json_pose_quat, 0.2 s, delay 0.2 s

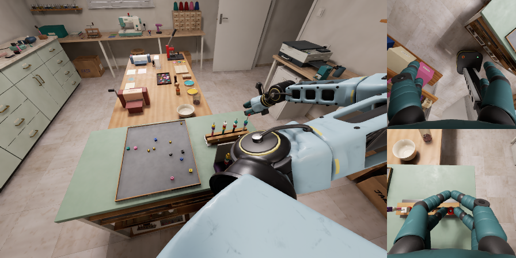R 194 -687 180, 44 -38 -81, -65 -76 0, 0, tips 19 -7 130, 19 6 130, -19 11 131, -19 -15 131. L 403 318 359, 0 0 -100, 0 -100 0, 112, tips 19 66 131, 19 -66 131, -19 -66 131, -19 66 131. Base. Head -54 46. Camera 99 -67 619, 40 -57 -72, -81 -58 0
{"right": {"position": [0.194, -0.687, 0.180], "rotation": [0.104, 0.893, -0.332, 0.287], "gripper": 0.000, "thumb": [0.019, -0.007, 0.130], "index": [0.019, 0.006, 0.130], "middle": [-0.019, 0.011, 0.131], "ring": [-0.019, -0.015, 0.131]}, "left": {"position": [0.403, 0.318, 0.359], "rotation": [0.001, -1.000, 0.000, 0.001], "gripper": 0.112, "thumb": [0.019, 0.066, 0.131], "index": [0.019, -0.066, 0.131], "middle": [-0.019, -0.066, 0.131], "ring": [-0.019, 0.066, 0.131]}, "base": [0.000, 0.000, 0.000], "head": [-0.950, 0.801]}

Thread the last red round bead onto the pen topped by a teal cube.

{"right": {"position": [0.194, -0.687, 0.168], "rotation": [0.106, 0.892, -0.332, 0.288], "thumb": [0.019, -0.006, 0.130], "index": [0.019, 0.003, 0.129], "middle": [-0.019, 0.006, 0.129], "ring": [-0.019, -0.010, 0.129]}, "left": {"position": [0.402, 0.318, 0.359]}}
